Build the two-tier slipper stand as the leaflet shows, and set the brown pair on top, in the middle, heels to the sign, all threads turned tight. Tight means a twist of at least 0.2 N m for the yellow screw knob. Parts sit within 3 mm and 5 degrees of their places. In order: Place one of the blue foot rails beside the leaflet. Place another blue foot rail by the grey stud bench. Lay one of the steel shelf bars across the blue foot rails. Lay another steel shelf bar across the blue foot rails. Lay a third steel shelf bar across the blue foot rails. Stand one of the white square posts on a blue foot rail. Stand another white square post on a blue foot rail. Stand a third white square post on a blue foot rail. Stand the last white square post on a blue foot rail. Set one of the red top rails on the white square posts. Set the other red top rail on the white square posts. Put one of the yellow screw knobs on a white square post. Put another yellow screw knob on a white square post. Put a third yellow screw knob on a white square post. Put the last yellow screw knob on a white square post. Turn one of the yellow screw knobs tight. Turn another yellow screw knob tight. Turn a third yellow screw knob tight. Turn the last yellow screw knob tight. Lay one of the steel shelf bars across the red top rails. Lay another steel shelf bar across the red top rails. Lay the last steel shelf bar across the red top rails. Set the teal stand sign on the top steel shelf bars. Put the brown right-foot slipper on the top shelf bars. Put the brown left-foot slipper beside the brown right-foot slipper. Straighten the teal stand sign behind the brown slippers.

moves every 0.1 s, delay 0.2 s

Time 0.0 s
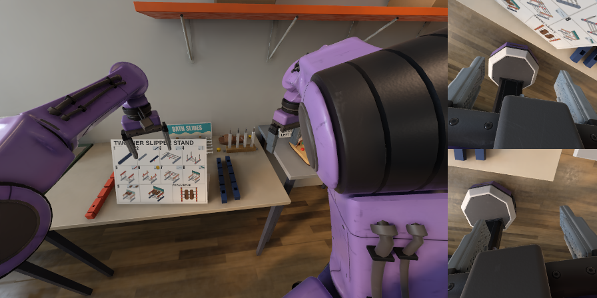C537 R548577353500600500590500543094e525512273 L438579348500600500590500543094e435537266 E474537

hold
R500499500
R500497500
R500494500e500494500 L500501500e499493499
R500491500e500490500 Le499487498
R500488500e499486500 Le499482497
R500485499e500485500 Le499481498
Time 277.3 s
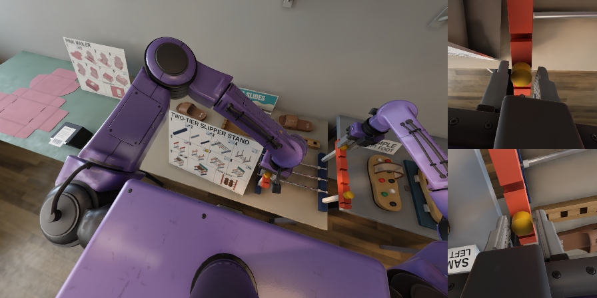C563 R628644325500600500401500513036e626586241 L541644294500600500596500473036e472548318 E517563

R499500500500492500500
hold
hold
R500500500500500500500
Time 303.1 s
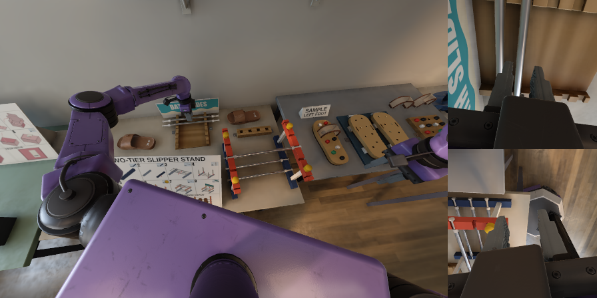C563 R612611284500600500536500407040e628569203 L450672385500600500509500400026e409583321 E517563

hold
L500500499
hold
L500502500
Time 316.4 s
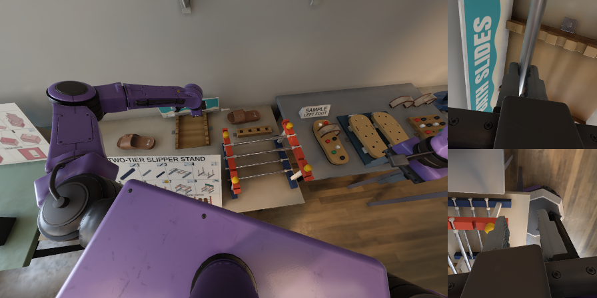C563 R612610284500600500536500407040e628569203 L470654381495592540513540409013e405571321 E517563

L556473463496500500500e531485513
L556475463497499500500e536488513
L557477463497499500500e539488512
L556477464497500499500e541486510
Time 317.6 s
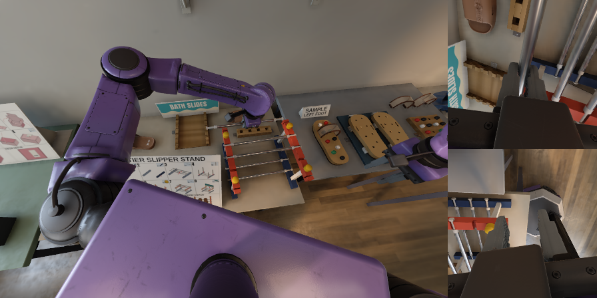C563 R612610284500600500536500407040e628569203 L526631345495596529514529406013e450557328 E517563

L558488462497500499500
L558491462497500499500
L557495462497500499500e554504475
L550502467497500498500e546511477
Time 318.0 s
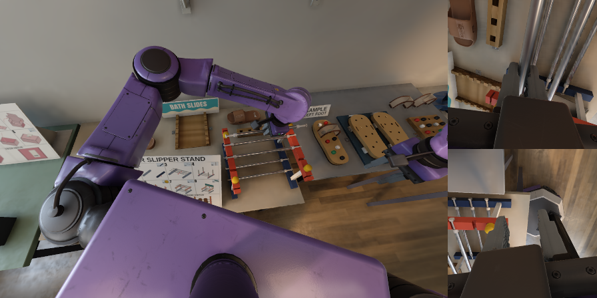C563 R612610284500600500536500407040e628569203 L546627332495597525515526405013e469556322 E517563

L540508474
L524508485
L510505493499500499500
hold
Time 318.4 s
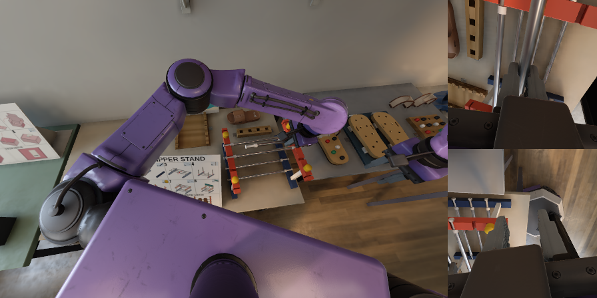C563 R612610284500600500536500407040e628569203 L562628321496597522516522404013e483559315 E517563

hold
hold
hold
L488503492
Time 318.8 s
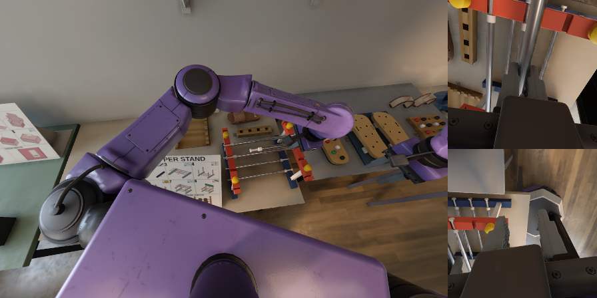C563 R613610284500600500536500407040e628569203 L564628320497598521516521404013e483560314 E517563

L475507484
L461512476e474492516
L455517471e472494516
L456525472e475500514
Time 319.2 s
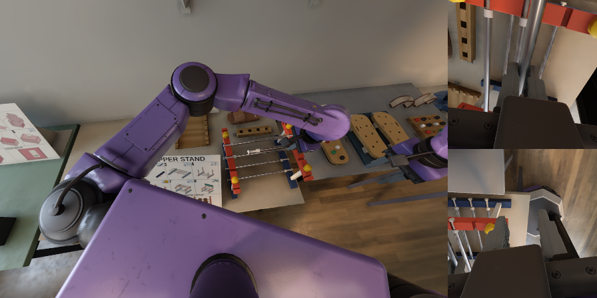C563 R612610284500600500536500407040e628569203 L559630317497598522516522404013e478558318 E517563

L463531476e483506510
L476532484e491509506
L487529491e498512503
L495523497e502513501
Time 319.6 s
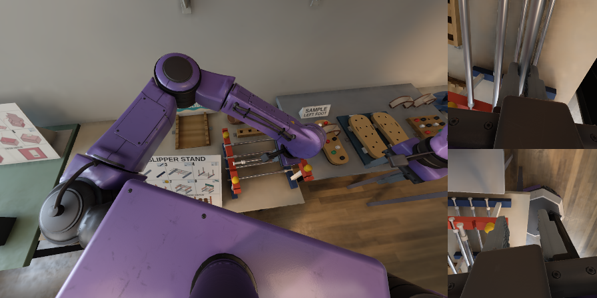C563 R613610284500600500536500407040e629569203 L546639308497598522516522404013e472559322 E517563

L498517499
L499511500
hold
L500502500
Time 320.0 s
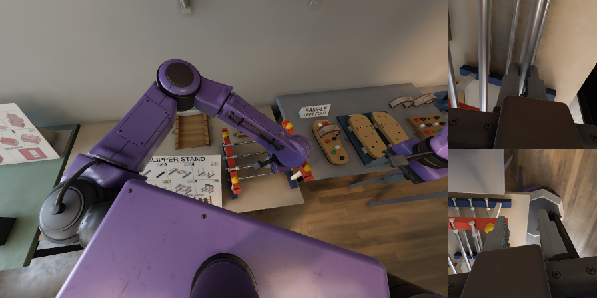C563 R612610284500600500536500407040e628569203 L543646306496598521516522404013e472562322 E517563

hold
hold
L500504501
L500506501
L500507501
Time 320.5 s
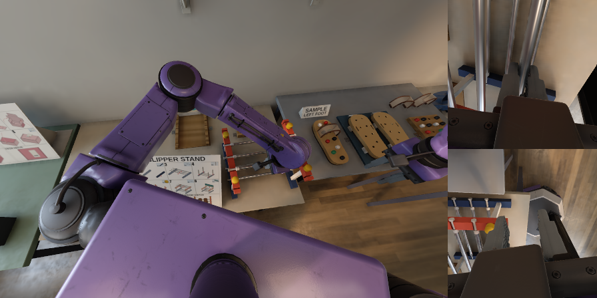C563 R612610284500600500536500407040e628569203 L544647306496598521516522404013e472563322 E517563

hold
hold
hold
L499495501
L501483503
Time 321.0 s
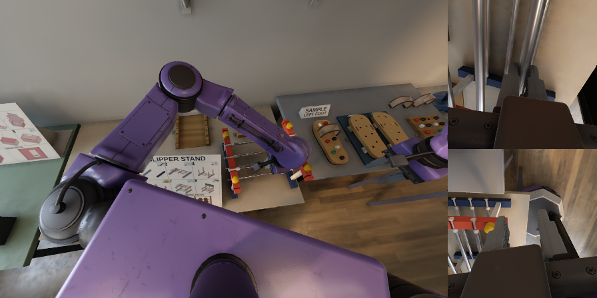C563 R613610284500600500536500407040e629569203 L544647307497598522516522404013e473563322 E517563

L514473510e503489497
L528468519e512493493
L539468525e520498489
L544468529e525501486
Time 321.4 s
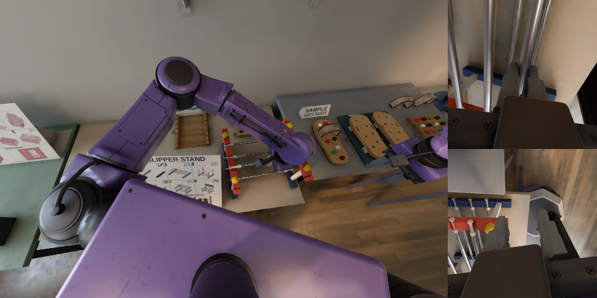C563 R613610284500600500536500407040e629569203 L548640309497598521516521404013e473560321 E517563

L541471527
L534476522
L521485514
L510492507
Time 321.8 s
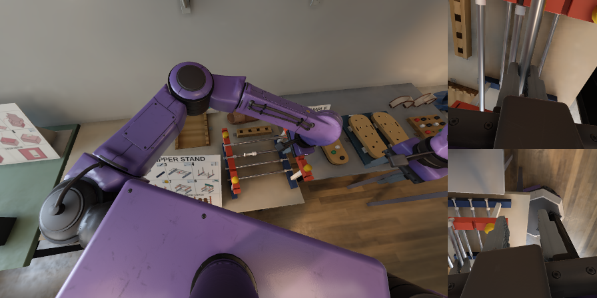C563 R612610284500600500536500407040e628569203 L561630318496598521516521404013e481560316 E517563

hold
hold
hold
L488503492
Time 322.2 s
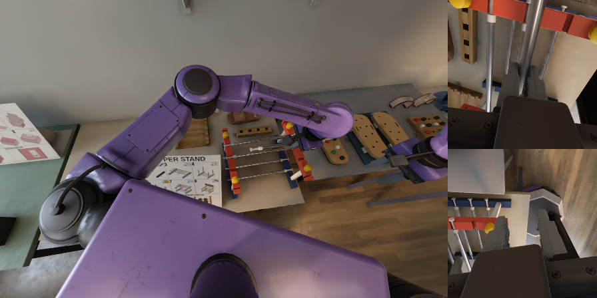C563 R612610284500600500536500407040e628569203 L564629320497598521516522404013e483560315 E517563

L475507483e481494512
L461513475e474493516
L455518471e473493515
L457525472e477500513
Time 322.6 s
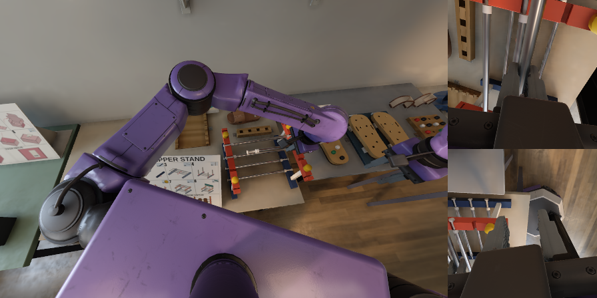C563 R612610284500600500536500407040e628569203 L557631315497598522516522404013e478558318 E517563

L464531476e485505509
L476532484e492511506
L487530491e498513503
L495523497e502513501
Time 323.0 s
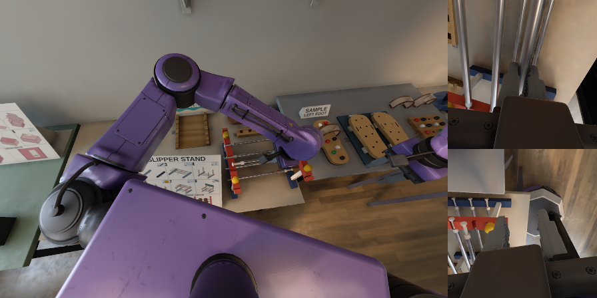C563 R613610284500600500536500407040e628569203 L545640307497598522516522404013e472559321 E517563

L498517499e503510500
L499510500e502506500
Le501503500
hold
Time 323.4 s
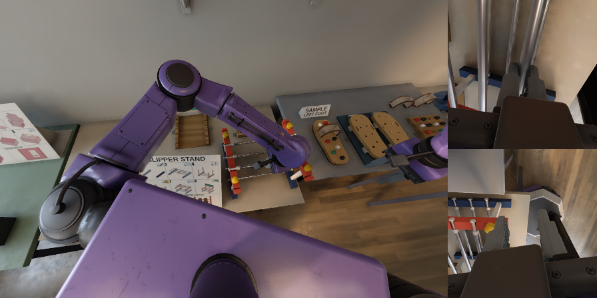C563 R612610284500600500536500407040e628569203 L544647306497598521516521404013e472562322 E517563

hold
L500500500
hold
L500502500
L500505500
L500506500
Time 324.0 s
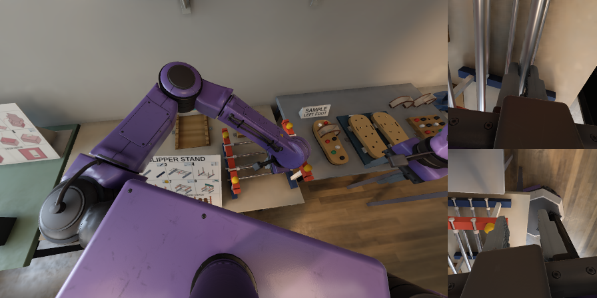C563 R612610284500600500536500407040e628569203 L544647306497598521516521404013e472563322 E517563

hold
L499503501
hold
hold
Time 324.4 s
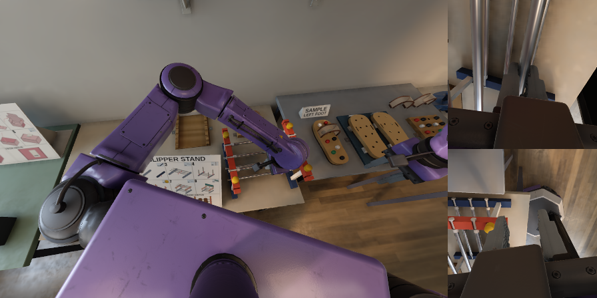C563 R612610284500600500536500407040e628569203 L544649306498598521516521404013e472564322 E517563

L499501501500500502513
hold
hold
hold
hold
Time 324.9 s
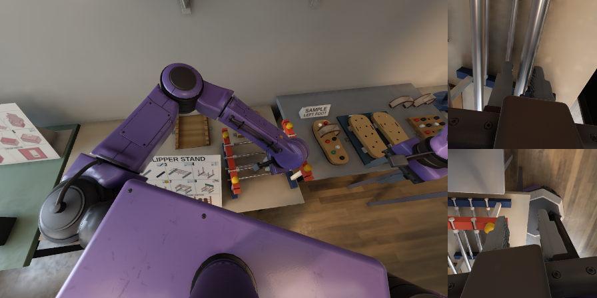C563 R612610284500600500536500407040e628569203 L544649306496598521516522404026e473564322 E517563

hold
hold
L500498500
L500490498
L499480498
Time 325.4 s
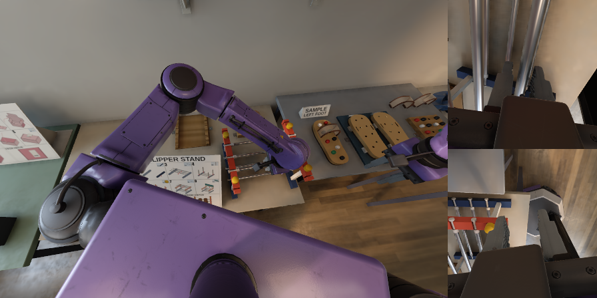C563 R612610284500600500536500407040e628569203 L544649306496598521516522404026e473564322 E517563

L490473509501500500500e485485505
L480473524e471484510
L470479539501501500500e459489514
L465486548501501500500e454493514
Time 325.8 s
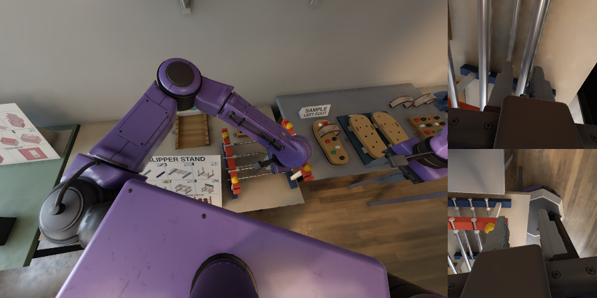C563 R612610284500600500536500407040e628569203 L541641309496597522516523404026e468559323 E517563

L463492552e452500513
L463495554502500500496e454501510
L463498554502500501500e456502507
L463500554502500501500e458505505
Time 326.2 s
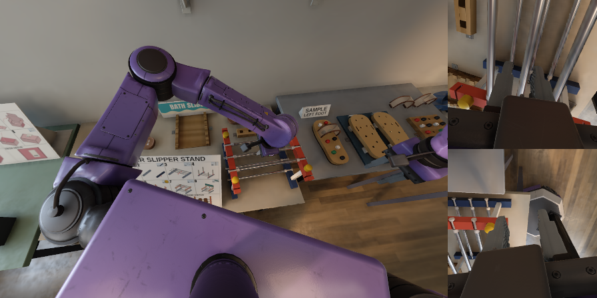C563 R613610284500600500536500407040e628569203 L531637324497597523515523404025e453557327 E517563

L462501554502501501500e459507503
L462502554e460507501
L462504554502501500500e466510500
L463505554e469511499
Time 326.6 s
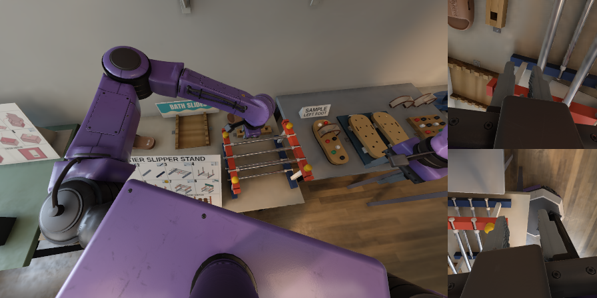C563 R612610284500600500536500407040e628569203 L518637342497597525514525404022e438559329 E517563

L464505554502500501500e473511498
L464507554502500501500e475511497
L464508554e479512497
L464510554502501500500
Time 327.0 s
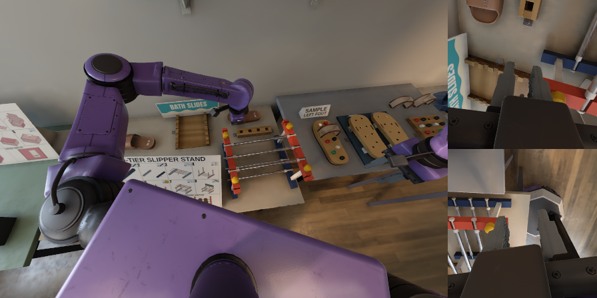C563 R612610284500600500536500407040e628569203 L506639361496596526514527405022e428563328 E517563

L464513553
L467516551502501500500
L472519544
L480520535
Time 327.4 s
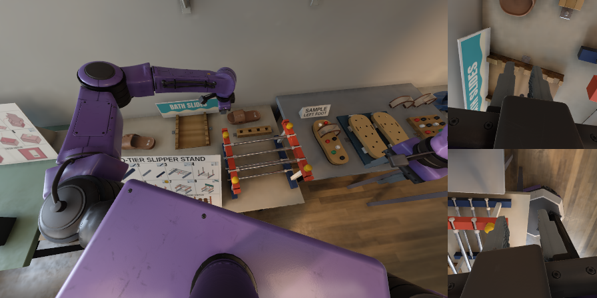C563 R613610284500600500536500407040e628569203 L492644382496596528513528405022e423567328 E517563

L489515520
L496507509501500500500
hold
hold
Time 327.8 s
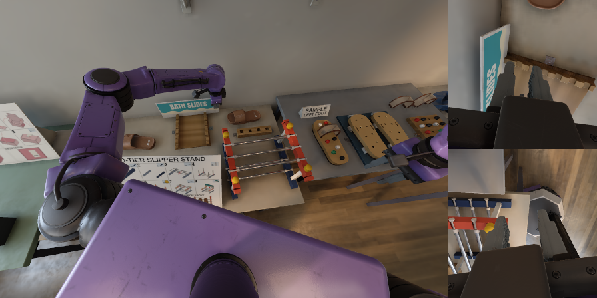C563 R612610284500600500536500407040e628569203 L487649391496596529512529405022e424571328 E517563

hold
L500500500
L491500503e493503498
L476499507e482504495
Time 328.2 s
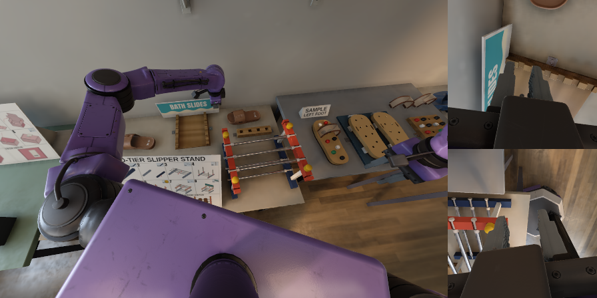C563 R612610284500600500536500407040e628569203 L487649391496596529512529405022e424571328 E517563

L458498511
L445498515
L437499517
L435501518e467504486
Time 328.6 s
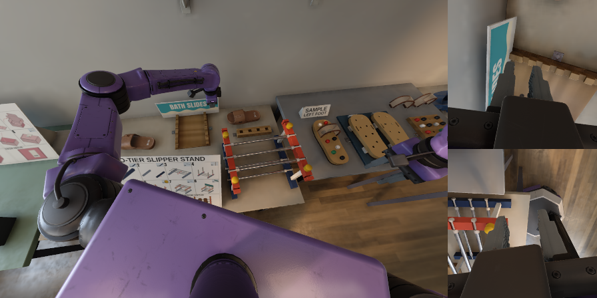C563 R612610284500600500536500407040e628569203 L477648394496596529512530405022e416571326 E517563

L437506519
L443513520
L456520519
L474527515
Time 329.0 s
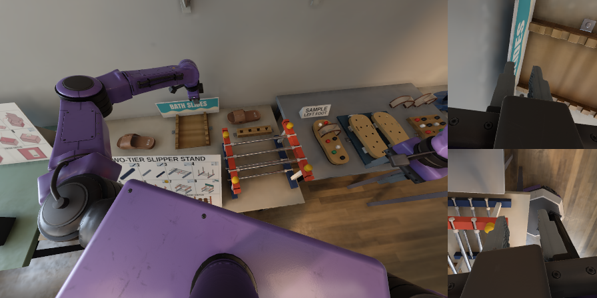C563 R612610284500600500536500407040e629569203 L456649400497596529512529405022e407572321 E517563

L489525510
L498516505
hold
hold
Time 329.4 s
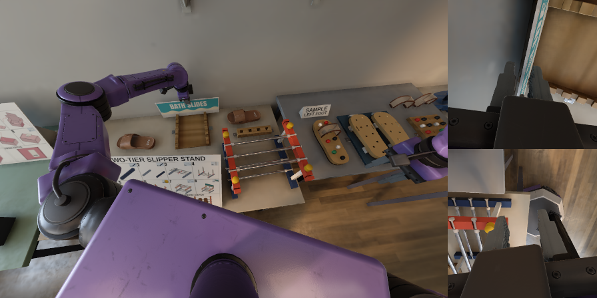C563 R613610284500600500536500407040e629569203 L447657405497596529512529405022e408575322 E517563

hold
hold
L500500500500500500478
hold
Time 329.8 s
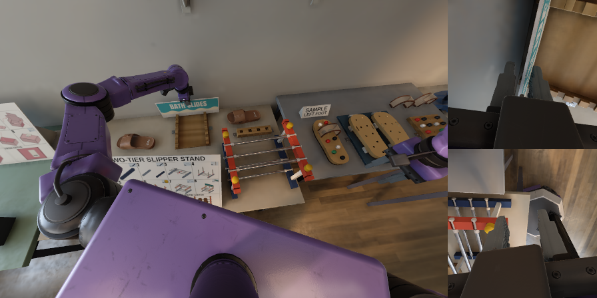C563 R613610284500600500536500407040e628569203 L447658405496596529512529405022e408576322 E517563

hold
hold
hold
L499497504
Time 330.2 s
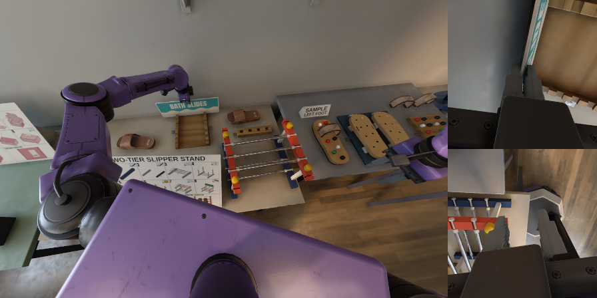C563 R612610284500600500536500407040e628569203 L447658405496596528512528405006e408576322 E517563

L499494505
L499491505
L500490503
L501491499499500500500
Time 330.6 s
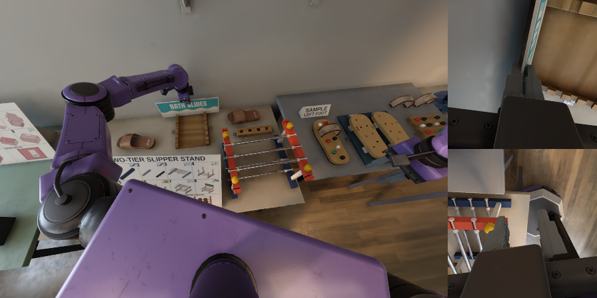C563 R612610284500600500536500407040e628569203 L447657405497596527512527404006e408575322 E517563

L501493495495500499500
L501495493492500499500
L501495492491500499500
L501491494e501500501
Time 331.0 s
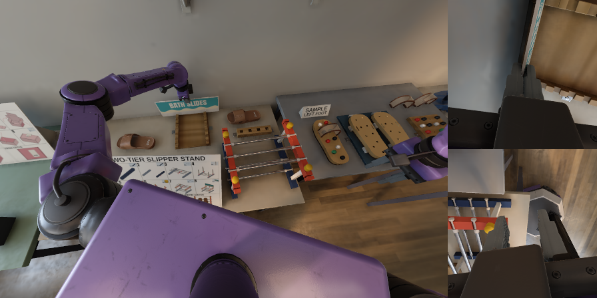C563 R612610284500600500536500407040e628569203 L447655403497598522512522403004e409574323 E517563

L500484496
L501478492500500500500
L502472487
L506468473
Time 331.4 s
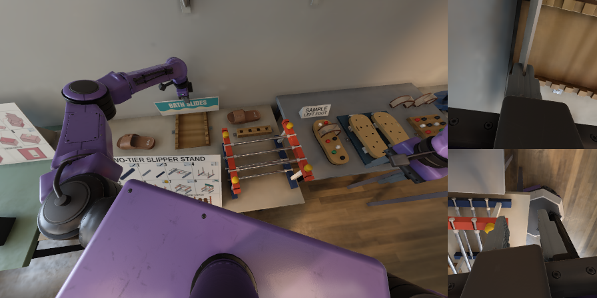C563 R612610284500600500536500407040e628569203 L448652401498599515513515402002e408573322 E517563

L510465460
L514465448e469485480
L516466442e471488479
L519467440
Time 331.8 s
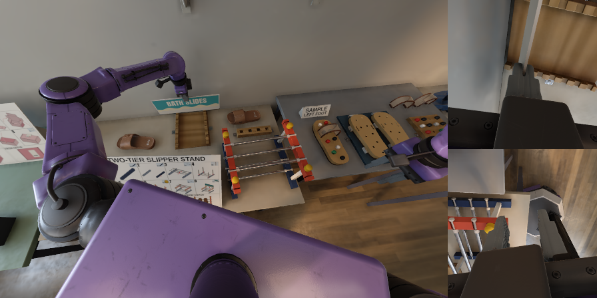C563 R613610284500600500536500407040e628569203 L451640389498599516513516402002e399567317 E517563

L521467441498499500500
L524467441
L527467442
L530467444
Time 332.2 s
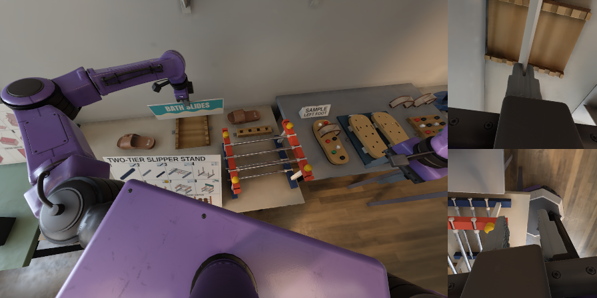C563 R613610284500600500536500407040e629569203 L457630371498599516513516402002e392563311 E517563

L533467446e504485501
L537467450e511485507
L541466453499500500500
L546467458
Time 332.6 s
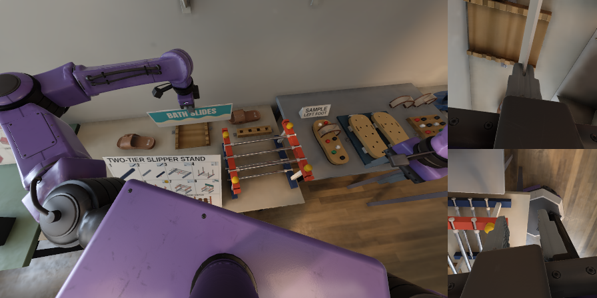C563 R613610284500600500536500407040e628569203 L467619353498599515514515402002e392558310 E517563

L550467463499499500500
L555468469
L559468476e552470519
L563471485499500499500
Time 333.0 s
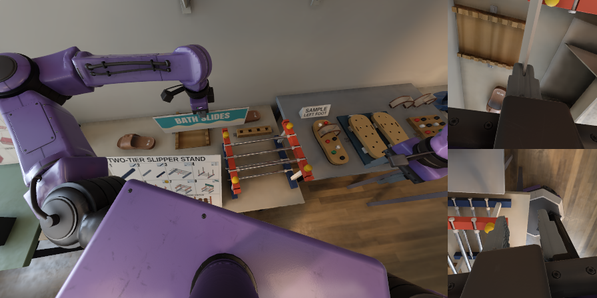C563 R613610284500600500536500407040e629569203 L482607339498599515514515402002e403548316 E517563

L565473492499500499500
L567477500
L568480507499499499500e566486508
L568485514e567495506
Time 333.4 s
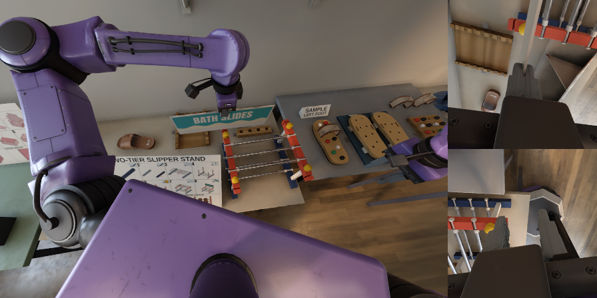C563 R612610284500600500536500407040e628569203 L503598334497599514515514402002e424539321 E517563

L568489519e567501503
L566494524500500499500e568506499
L565499528e568513496
L563507532500500499500
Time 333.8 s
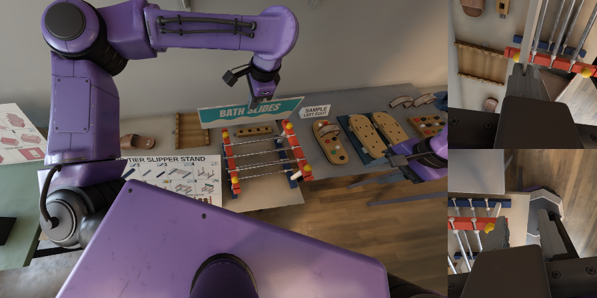C563 R612610284500600500536500407040e628569203 L529592340497599512516513402002e447538322 E517563

L560514534
L554526533
L546536529
L533543522501499499500
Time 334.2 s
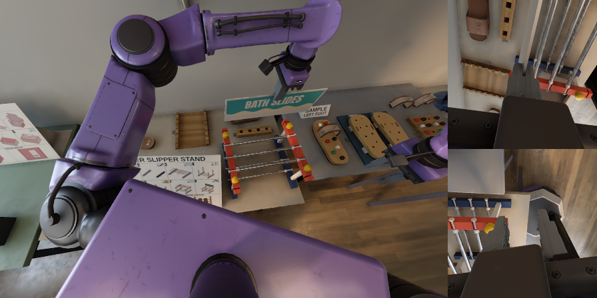C563 R612610284500600500536500407040e628569203 L547595349497599511516512402002e471546318 E517563

L520543514
L509530507
L503516503
hold
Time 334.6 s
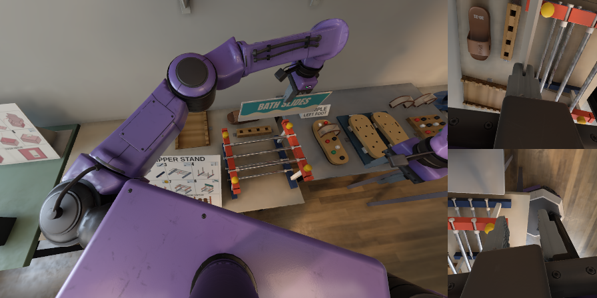C563 R612610284500600500536500407040e628569203 L558609356498599512517512402002e484556313 E517563

hold
hold
L484501497e476495516
L467502494e454489527
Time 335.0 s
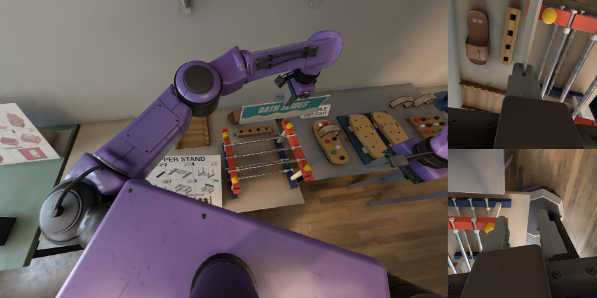C563 R612610284500600500536500407040e628569203 L559611356498599512517512402002e484557313 E517563

L451503490e437485532
L445505488
L452509488499501500500
L466512490
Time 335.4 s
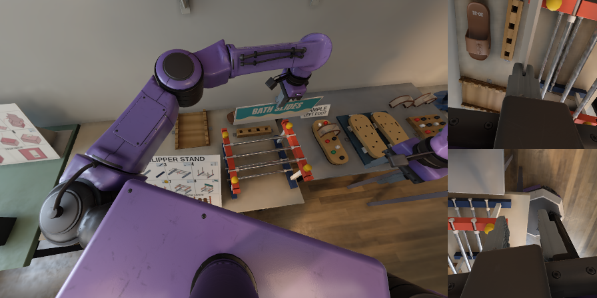C563 R612610284500600500536500407040e628569203 L548612354498599513517513402002e466553322 E517563

L482514494
L493514498
L498510499
L499505498
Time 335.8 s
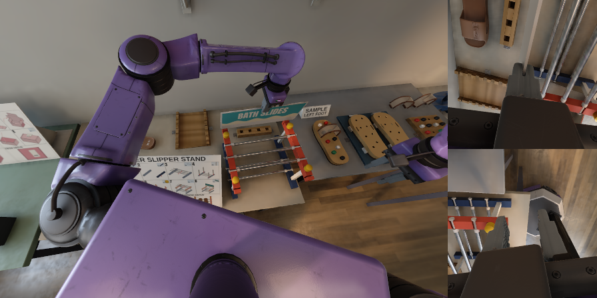C563 R613610284500600500536500407040e628569203 L537616352498599512516512402002e457552325 E517563

L499503497
L500503497
L501503497
hold
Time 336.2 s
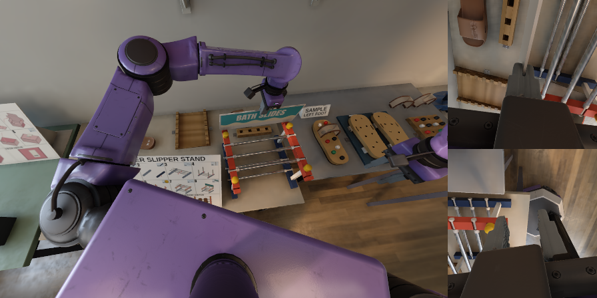C563 R613610284500600500536500407040e628569203 L537617351498599513516513402002e457552326 E517563

L500503500496499499500
L499504504494499499500
L499504508492500497500
L499504509493500497500
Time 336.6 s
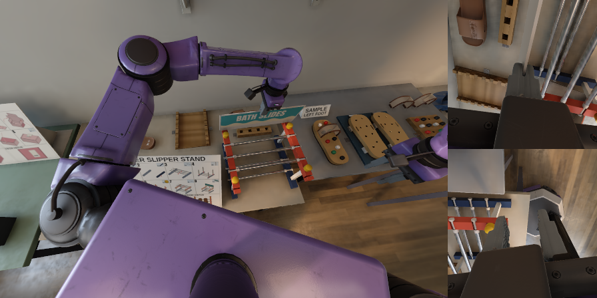C563 R612610284500600500536500407040e628569203 L537618351497599511516512402002e458552325 E517563

L499504507495500497500
hold
L499502501499500498500
hold
